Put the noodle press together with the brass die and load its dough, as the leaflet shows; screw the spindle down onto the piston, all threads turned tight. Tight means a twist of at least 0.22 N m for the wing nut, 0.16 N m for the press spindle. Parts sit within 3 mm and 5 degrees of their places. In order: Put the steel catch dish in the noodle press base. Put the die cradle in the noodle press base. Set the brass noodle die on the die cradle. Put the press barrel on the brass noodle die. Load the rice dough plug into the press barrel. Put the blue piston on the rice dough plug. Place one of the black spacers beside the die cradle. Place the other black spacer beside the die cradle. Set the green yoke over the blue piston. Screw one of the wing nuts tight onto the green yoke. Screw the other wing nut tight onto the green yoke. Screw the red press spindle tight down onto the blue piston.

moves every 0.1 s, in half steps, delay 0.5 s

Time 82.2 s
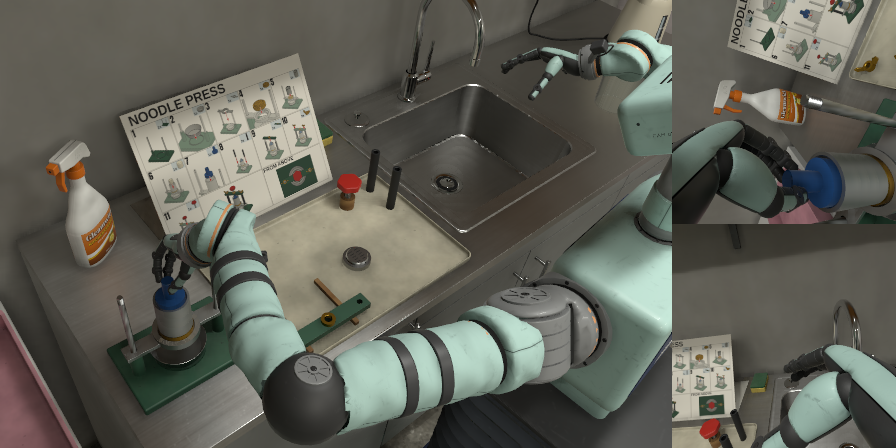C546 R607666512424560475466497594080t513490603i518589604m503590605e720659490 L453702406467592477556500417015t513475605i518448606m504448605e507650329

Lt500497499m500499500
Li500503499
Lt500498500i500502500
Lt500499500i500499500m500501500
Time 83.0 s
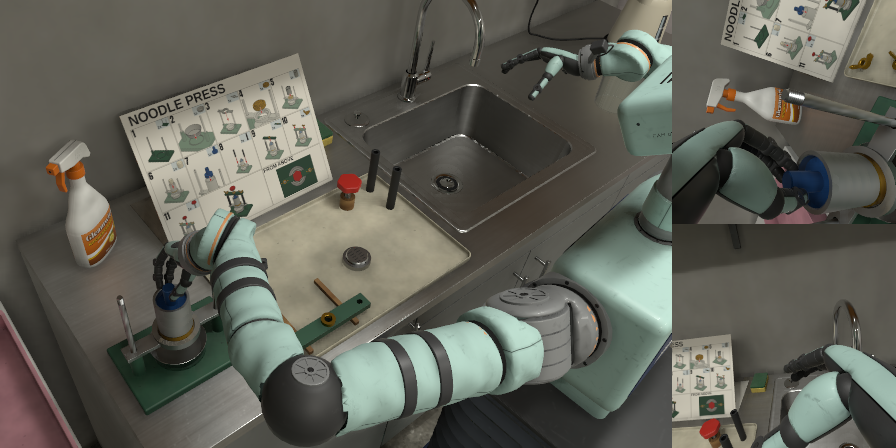C546 R607666512424560475466497594080t513490603i518589604m503590605e720659490 L453705406467592477556500417016t513476605i518448606m503448605e507652329

L507442503500502500500t500507500i500491499m500492500
L515420511500504500500t500505500m500493500
L526422527500506502500i500494499
L538442543500510502500t500501500i500498500m501498500
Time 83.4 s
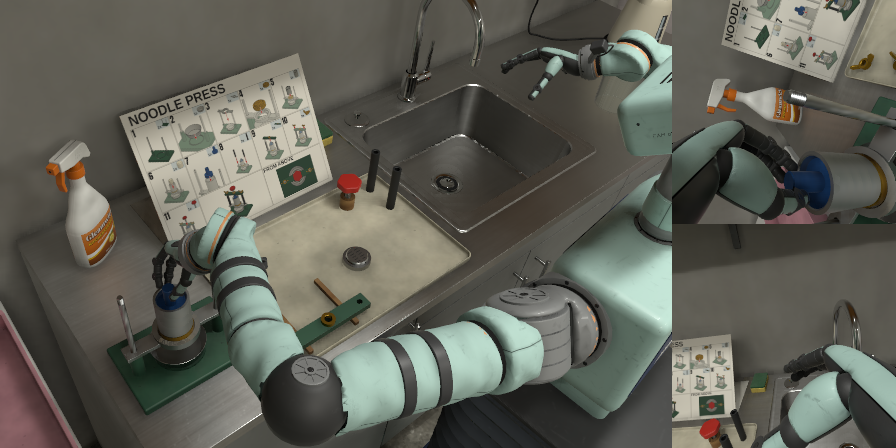C546 R607666512424560475466497594080t513490603i518589604m503590605e720659490 L453704406467592477556500417019t513478605i518446606m503447605e507652329

L549468559500516502500
L560492571500518502500
L565508576502520502500m500499500
L566518580502520502500
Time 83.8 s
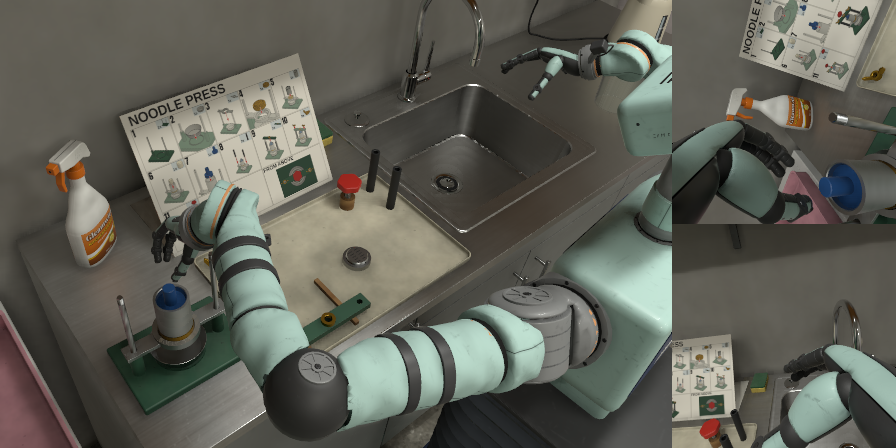C546 R607666512424560475466497594080t513490603i518589604m503590605e720659490 L456689409465591479554500416033t513484605i518438605m503439605e507647329

L566522580500520502500
L567522578500520500500e485516558
L567522578502520500500
L567522578502522500500
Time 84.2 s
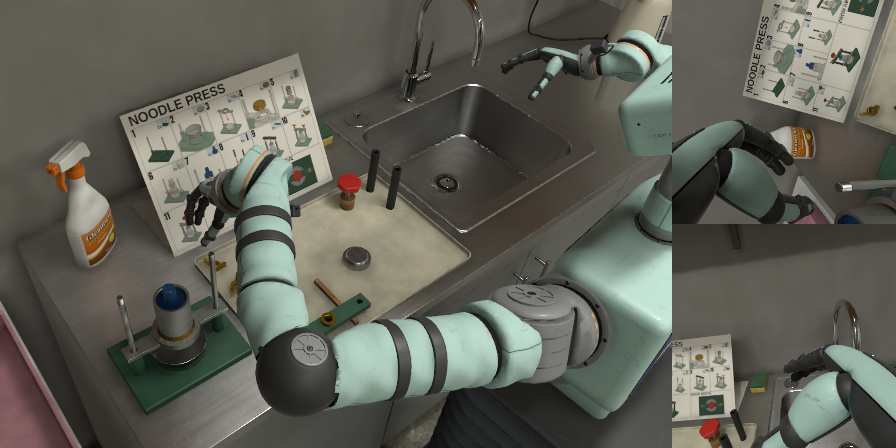C546 R607666512424560475466497594080t513490603i518589604m503590605e720659490 L466686423462591483544501410034t512484605i518437605m504438605e505648335

L568522580500522500500
L565522578500520500500
L565524578502520500500
L565522578502520500500
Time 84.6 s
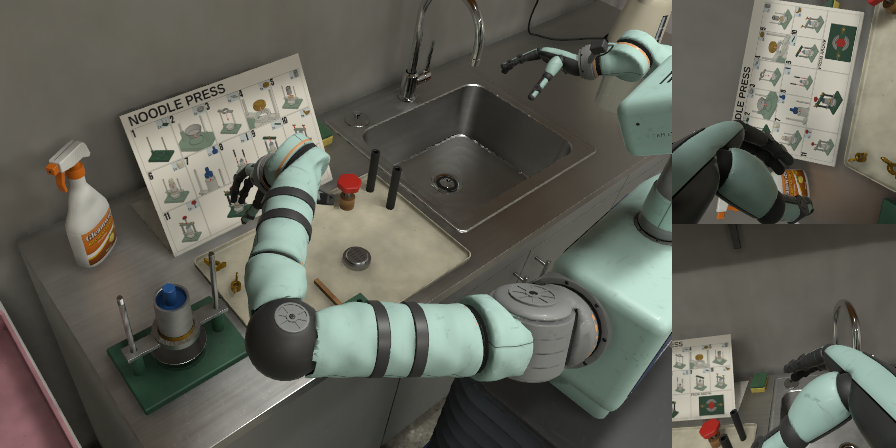C546 R607666512424560475466497594080t513490603i518589604m503590605e720659490 L483692443459591490527502404034t512484605i518437605m503437605e500654352

L565522578500522500500
L565522576500522500500
L565522576502520500500i500499500
L565522578502520500500
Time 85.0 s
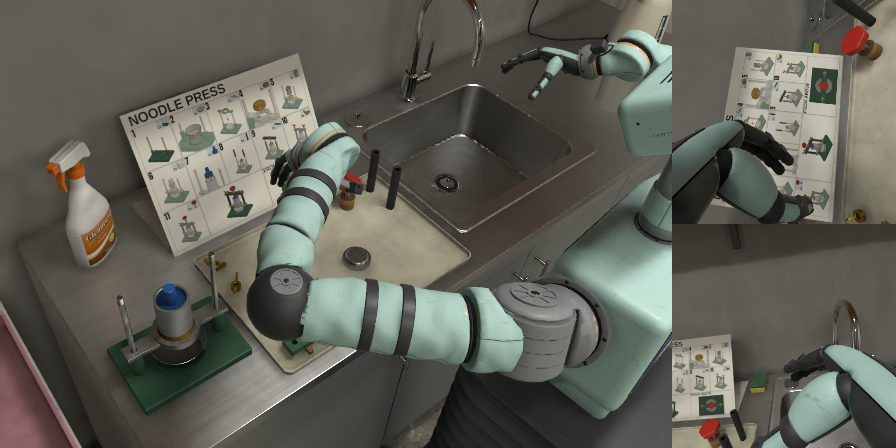C546 R607666512424560475466497594080t513490603i518589604m503590605e720659490 L496697460458591496514502401034t512484605i518437605m503437605e500658364

L563522579502520500500
L563522577502520500500
L563522577502522500500
L563522577500522500500
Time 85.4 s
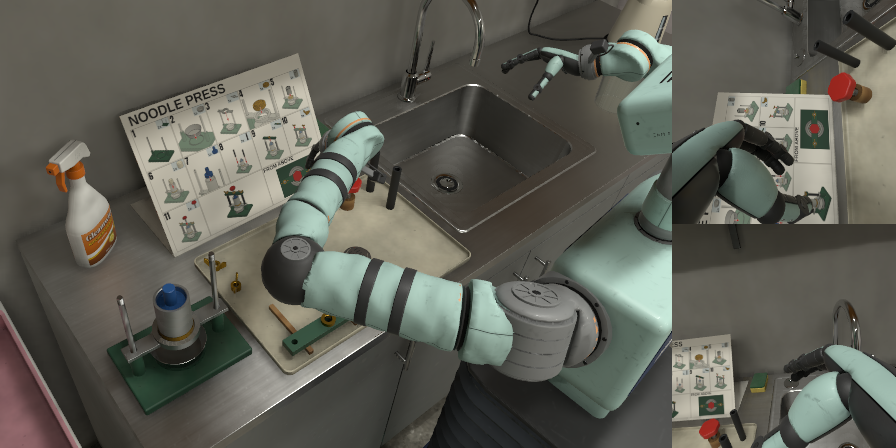C546 R607666512424560475466497594080t513490603i518589604m503590605e720659490 L513703480458591503496501400034t512484605i518437605m503437605e504665386

L563520577500520500500t500501500m500499500
L560520573502518500500
L552516563502516500500
L538510547502514500500
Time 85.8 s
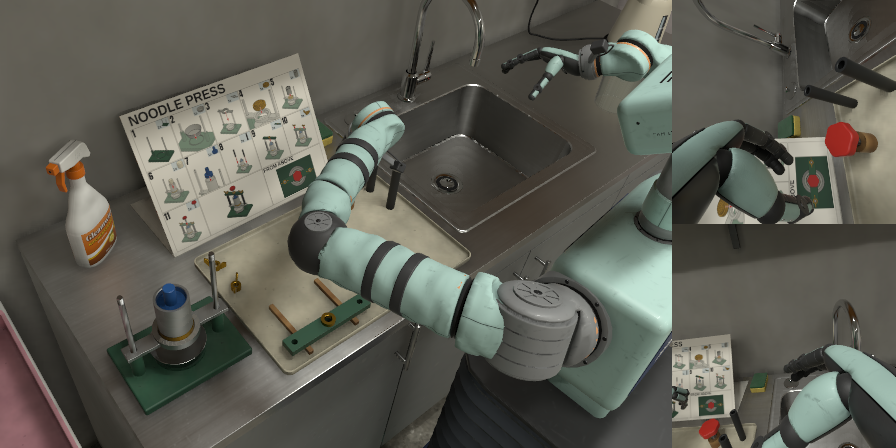C546 R607666512424560475466497594080t513490603i518589604m503590605e720659490 L526708496459591508482501402035t512484605i518437605m503437605e511668399

L525508530502510500500
L514504518
L508500509502502500500
hold
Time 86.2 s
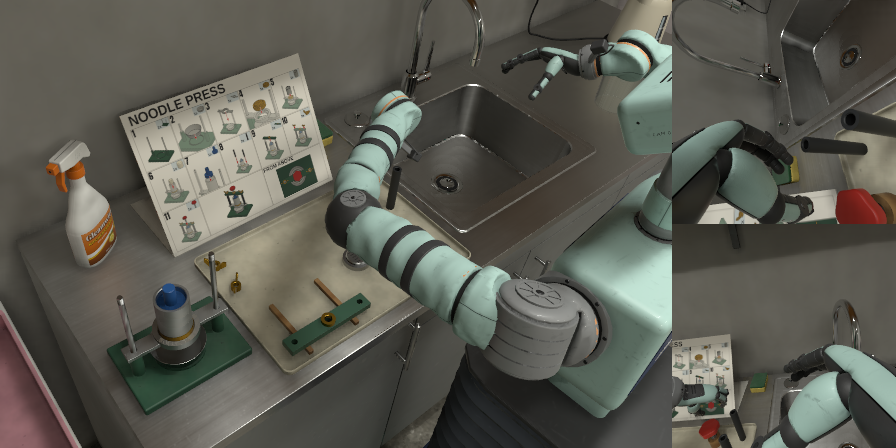C546 R607666512424560475466497594080t513490603i518589604m503590605e720659490 L541714515461591513467499406036t512485605i518437605m503437605e527672418

L500496498
hold
hold
L499514496t500499500i500501500m500501500
